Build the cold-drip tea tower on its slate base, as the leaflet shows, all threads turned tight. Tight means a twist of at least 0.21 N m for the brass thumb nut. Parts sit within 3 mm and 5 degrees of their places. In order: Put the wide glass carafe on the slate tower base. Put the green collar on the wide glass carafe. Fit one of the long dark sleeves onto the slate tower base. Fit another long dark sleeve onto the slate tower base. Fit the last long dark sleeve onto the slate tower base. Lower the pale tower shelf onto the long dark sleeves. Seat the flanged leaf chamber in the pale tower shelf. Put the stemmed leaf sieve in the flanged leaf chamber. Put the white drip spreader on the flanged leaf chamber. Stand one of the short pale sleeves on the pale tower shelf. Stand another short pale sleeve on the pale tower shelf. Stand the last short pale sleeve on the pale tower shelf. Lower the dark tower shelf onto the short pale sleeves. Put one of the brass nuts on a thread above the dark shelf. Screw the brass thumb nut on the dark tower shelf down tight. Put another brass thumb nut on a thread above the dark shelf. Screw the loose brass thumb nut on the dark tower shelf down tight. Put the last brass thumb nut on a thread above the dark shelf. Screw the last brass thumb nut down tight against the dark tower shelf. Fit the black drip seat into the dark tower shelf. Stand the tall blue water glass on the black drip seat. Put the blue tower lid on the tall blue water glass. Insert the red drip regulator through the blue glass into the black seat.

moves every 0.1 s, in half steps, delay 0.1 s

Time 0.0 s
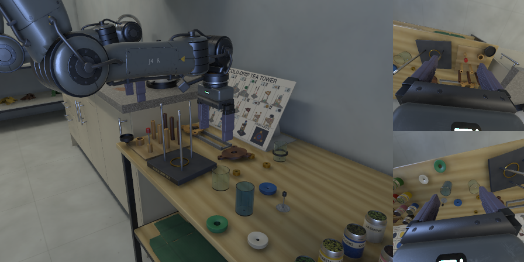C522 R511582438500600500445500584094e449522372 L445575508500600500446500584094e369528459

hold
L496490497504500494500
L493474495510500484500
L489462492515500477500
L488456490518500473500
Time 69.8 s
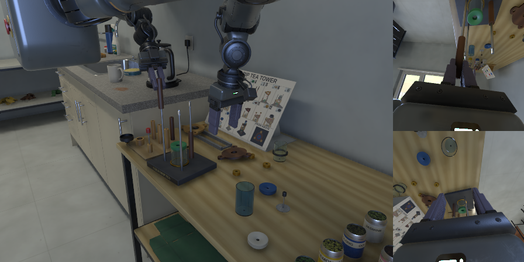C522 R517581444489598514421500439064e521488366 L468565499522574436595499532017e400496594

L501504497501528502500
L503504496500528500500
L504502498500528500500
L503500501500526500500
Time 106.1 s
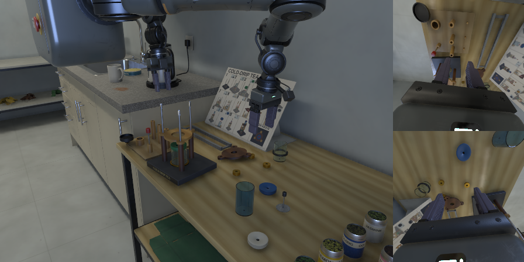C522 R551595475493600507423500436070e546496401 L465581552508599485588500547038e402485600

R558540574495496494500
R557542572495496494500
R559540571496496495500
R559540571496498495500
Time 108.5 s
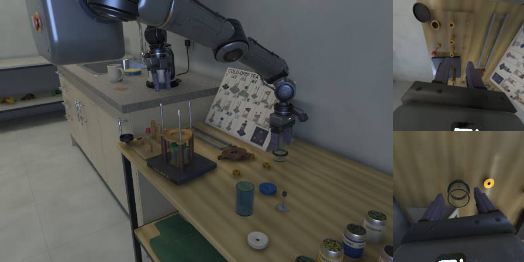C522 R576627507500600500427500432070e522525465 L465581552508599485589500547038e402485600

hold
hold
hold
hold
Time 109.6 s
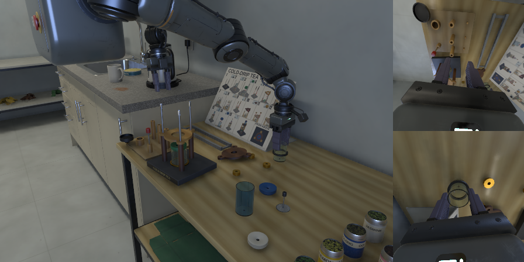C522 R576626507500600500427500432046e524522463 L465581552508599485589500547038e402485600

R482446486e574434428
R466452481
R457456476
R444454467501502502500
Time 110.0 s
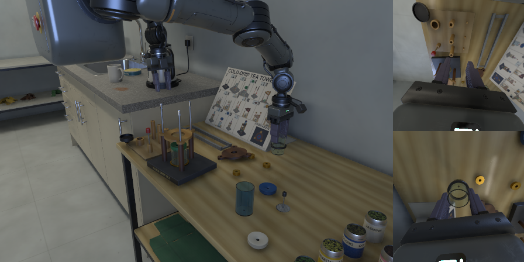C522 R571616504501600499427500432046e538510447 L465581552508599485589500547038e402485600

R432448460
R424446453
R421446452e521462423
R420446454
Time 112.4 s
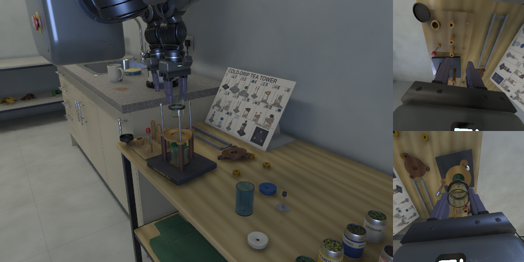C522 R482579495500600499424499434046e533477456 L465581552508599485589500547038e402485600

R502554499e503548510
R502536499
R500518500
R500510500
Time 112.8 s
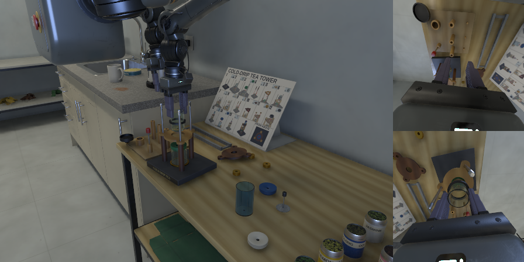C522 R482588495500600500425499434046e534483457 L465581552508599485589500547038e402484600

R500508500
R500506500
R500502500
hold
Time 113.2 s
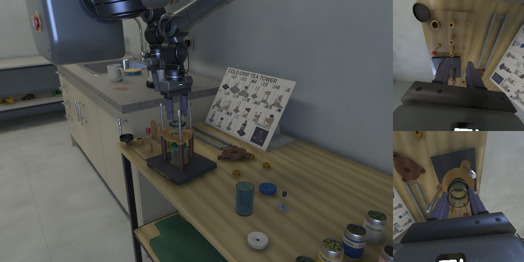C522 R482590495500600500425500434046e534485458 L465581552508599485589500547038e402484600

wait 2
R500500500
R500504500499502498500
R500508500
R500508500
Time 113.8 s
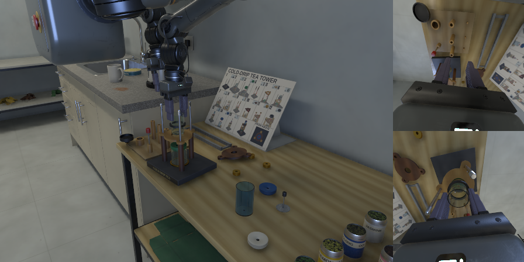C522 R482591495500600499424500435046e533485459 L465581552508599485588500547038e402484600

R502508499
R500508500
R500508500
R500508500
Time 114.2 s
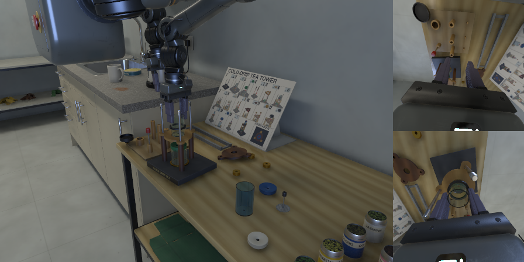C522 R482593495500600499424500435046e533487459 L465581552508599485589500547038e402484600

R500506500
hold
hold
R502512499
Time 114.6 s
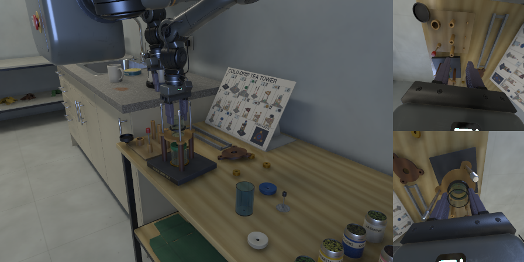C522 R482594495500600499424500435046e533488459 L465581552508599485589500547038e402484600

R502524499
R499522498
R498514501
R500512500
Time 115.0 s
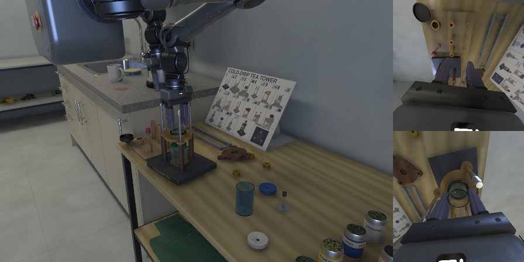C522 R482598495500600499424500435046e533491460 L465581552508599485589500547038e402484600

R500510500
hold
hold
R500500500
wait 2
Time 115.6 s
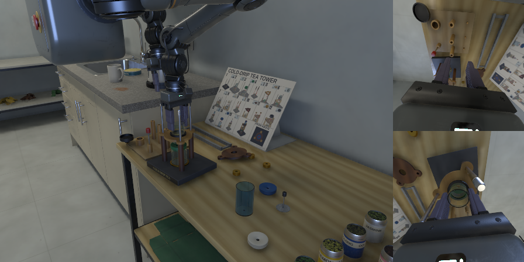C522 R482599495500600499424500435046e533492460 L465581552508599485589500547038e402484600

hold
R500500500500500500510
R500500500500500500509
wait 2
R500498500
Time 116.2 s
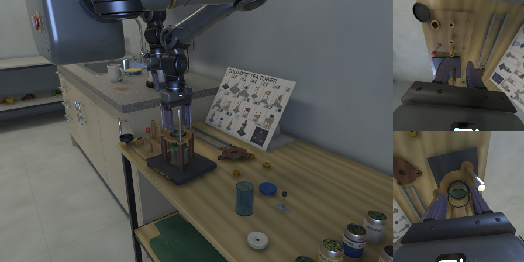C522 R482599495500600499424500435056e533492460 L465581552508599485589500547038e402484600

R500482500
R500460500
R500436500
R500422500
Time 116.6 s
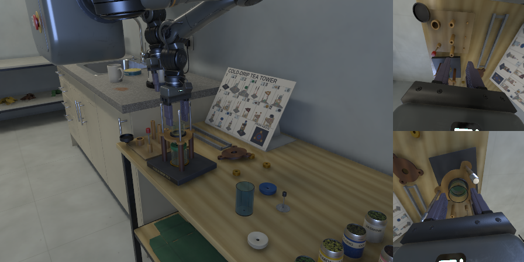C522 R482591495500600500424500435055e534486458 L465581552508599485589500547038e402484600

R502416499e504438480
R503414496e502434477
R513418489e509438463
R524428480500498500480
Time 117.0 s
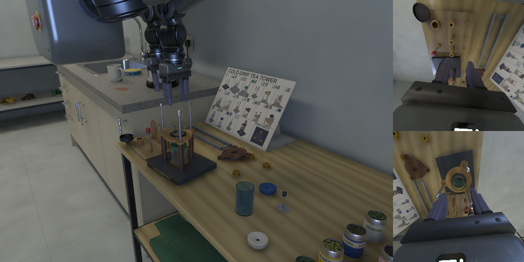C522 R483572494500600500424500435055e535472452 L465581552508599485589500547038e402484600

R546456462
R566490448
R572522443
R571542441
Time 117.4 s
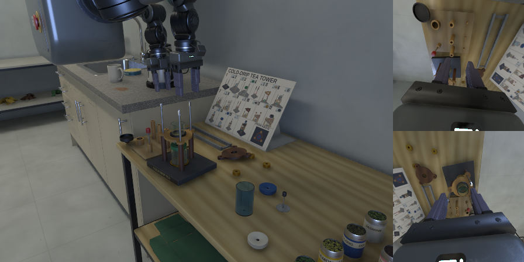C522 R496568484500600500425500434044e541470434 L465581552508599485589500547038e402484600

R570552444500498500500e524530417
R569552444e517528421
R569552444e515530417
R570552444e509532418
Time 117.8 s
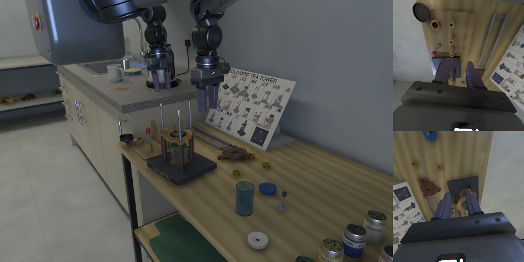C522 R511580471500600500425500434035e546477416 L465581552508599485589500547038e402484600

R570552444e504532420
R569552444500498500500e499532420
R570552446e495544420
R570552446e491544427
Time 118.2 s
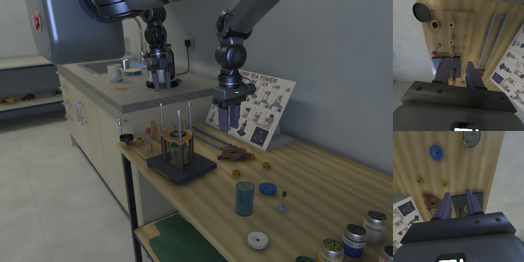C522 R527592459499600500426499433035e546486398 L465581552508599485588500547038e402485600

R570552444e487538433
R570550444e485540436
R569552444501498497500
R569552444
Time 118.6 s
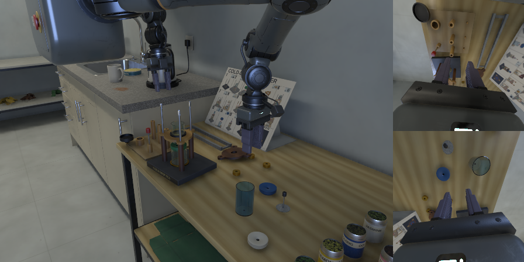C522 R542603446500600500426500433035e542494385 L465581552508599485588500547038e402485600

R570550446e483532461
R570550446
R559544452
R547534464500498500500
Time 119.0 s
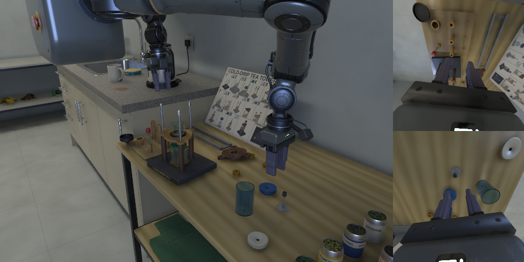C522 R557614435500600500426500432035e540500378 L465581552508599485588500547038e402485600

R528520480
hold
hold
hold
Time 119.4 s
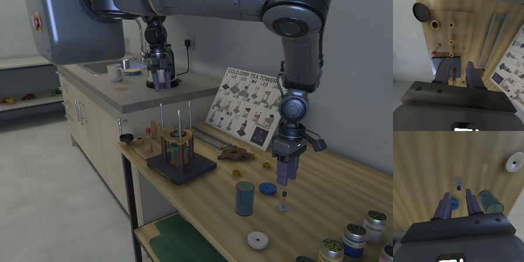C522 R560617432500600500427500432035e540501378 L465581552508599485589500547038e402485600

hold
R499520498
R497542499500502500500
R497550499
R500542500
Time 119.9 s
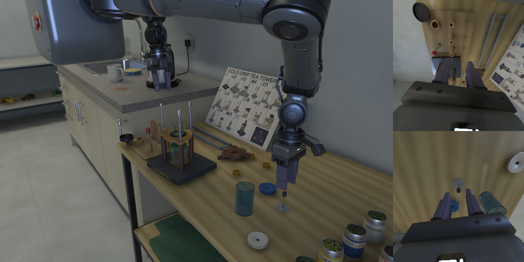C522 R560623432500600500426500432035e540504381 L465581552508599485589500547038e402485600

R500524500499500498500
hold
hold
R500500500500500500472
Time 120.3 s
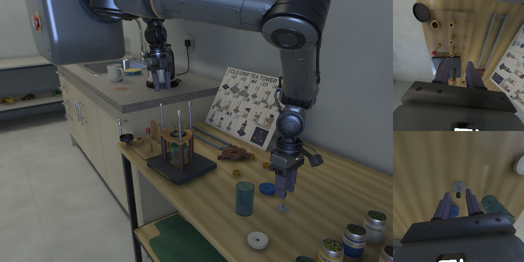C522 R560627432500600500426500432035e540506382 L465581552508599485589500547038e402485600

hold
R500500500
hold
hold
hold
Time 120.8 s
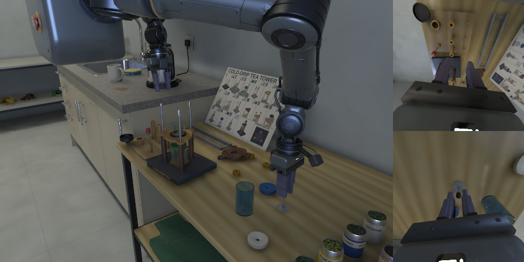C522 R560627432500600500426500432013e540506382 L465581552508599485589500547038e402485600

hold
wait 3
R500474500
R497448504
R495430513e497466486
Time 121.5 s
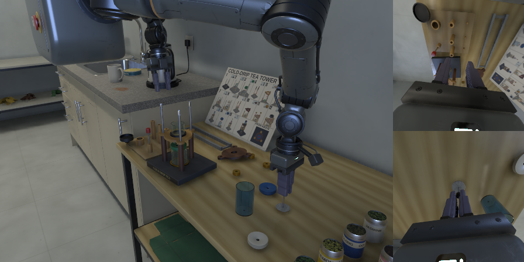C522 R560623432501600500426500432010e540503380 L465581552508599485589500547038e402485600

R488422526e500462491
R478424546e506470508
R467434560e512478525
R461448579e519484549
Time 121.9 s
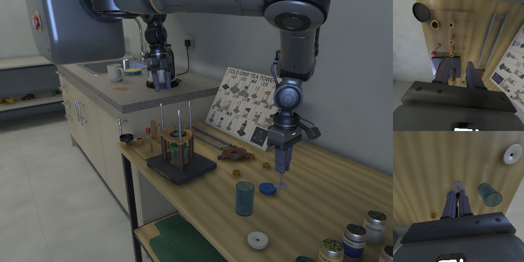C522 R556607440501600500426500432010e541497381 L465581552508599485589500547038e402484600

R456460588501502502500e522490565
R453468592e523490575
R451470591e521488579
R444468587e516492579
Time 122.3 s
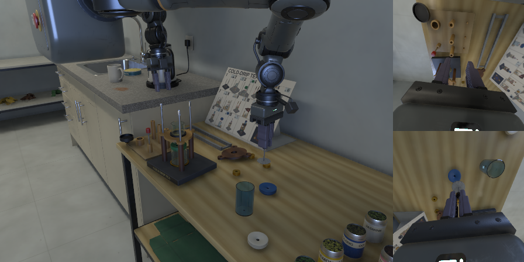C522 R546598459500600500426500433010e546494396 L465581552508599485589500547038e402485600

R438466583e513492578
R431468573500502500500
R426468567
R418468560e498476579
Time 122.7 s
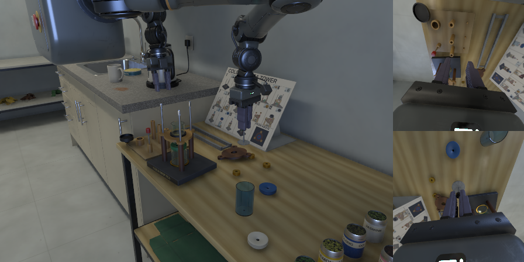C522 R532591476501600500425500434010e547492413 L465581552508599485589500547038e403484600

R412466552e492464584
R407466543e489464579
R404468536e483460579
R403470529501502502500e478464578
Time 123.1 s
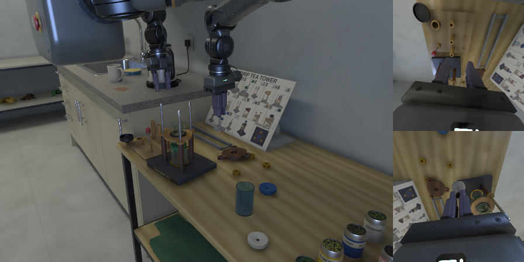C522 R512583487501600500425501434010e545484431 L465581552508599485589500547038e403484600

R401470526e474470575
R401470526e464462582
R408474525e461466579
R429494519498500501500e467492565
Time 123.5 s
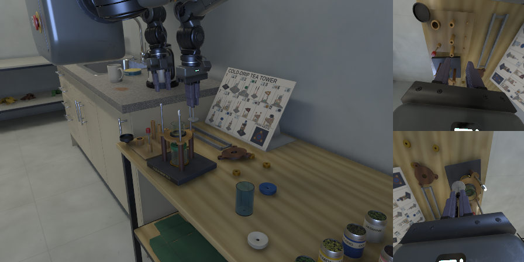C522 R490577493501600501425501434010e537476449 L465581552508599485589500547038e403484600

R454516511e481512543
R478520506
R495514503
R500510500
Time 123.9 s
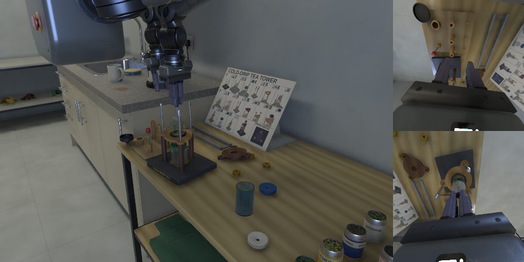C522 R482579495500600500425500434010e534479455 L465581552508599485589500547038e402485600

R500508500
R500506500
hold
hold
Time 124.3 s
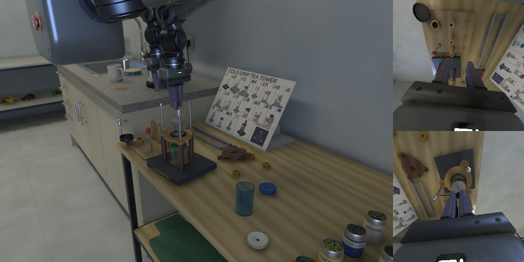C522 R482581495500600500425500434010e534480456 L465581552508599485589500547038e402485600

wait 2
R500502500
R502506499499502498500
R501508497
R499510498
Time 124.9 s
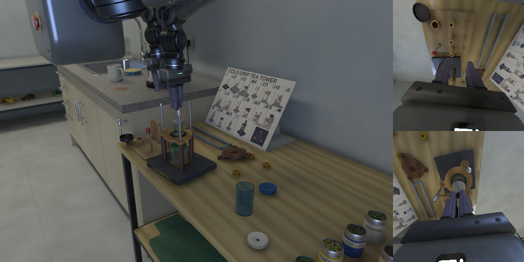C522 R482581495501600499424500435010e534480456 L465581552508599485588500547038e402485600

R500510500
R500510500
R500508500
hold
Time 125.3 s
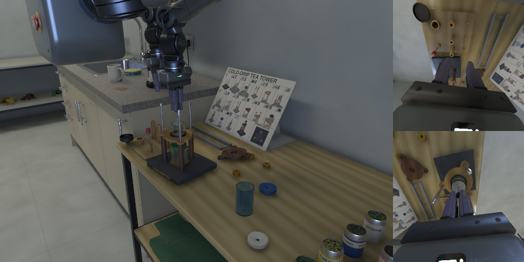C522 R482584495501600499424500435010e534482457 L465581552508599485588500547038e402485600

hold
hold
R500520500
R500542500
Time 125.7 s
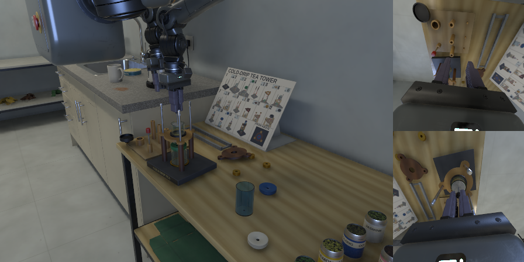C522 R482584495501600499424500435010e534482457 L465581552508599485589500547038e402485600

R500552500
R500552500
R500540500
R500526500
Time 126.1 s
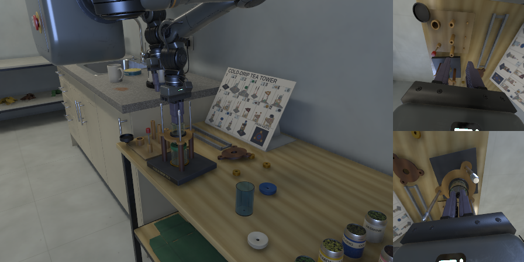C522 R482596495501600499424500435010e534491459 L465581552508599485589500547038e402485600

R500516500
R502512499
hold
R500502500
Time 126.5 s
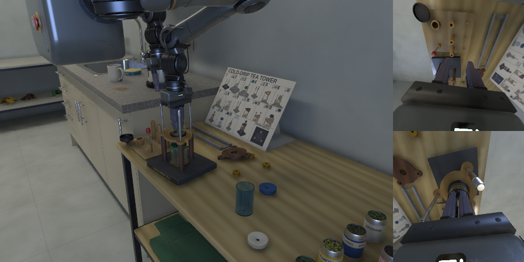C522 R482599495501600499424500435010e534493459 L465581552508599485589500547038e402485600

hold
hold
R500500500
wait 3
R500500500500500500503
hold
R500492500
R500468500
R500444500
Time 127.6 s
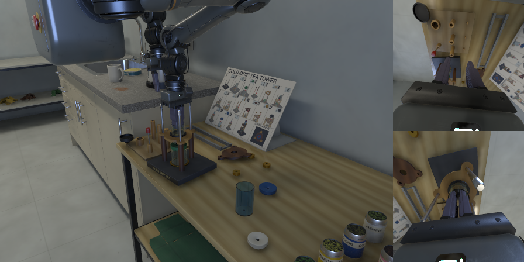C522 R482597495501600499424500435013e534491458 L465581552508599485589500547038e402485600

R500426500
R500418500
R502414499e498424483
R508416494498500501540e491406478
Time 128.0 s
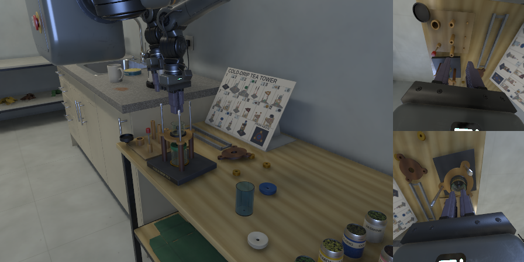C522 R482583495501600500424500435013e535483456 L465581552508599485589500547038e402485600

R521422483498498501540e500416458
R538438468500498500540e515446435
R559470452500500500540
R571502441500500500540
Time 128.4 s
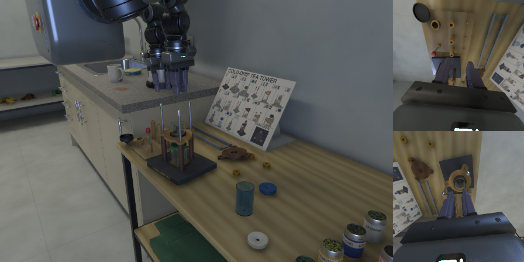C522 R488565490501600500425500434034e537465441 L465581552508599485589500547038e402485600

R574526437500498500531
R574540437
R573544440
R571546439e514526415
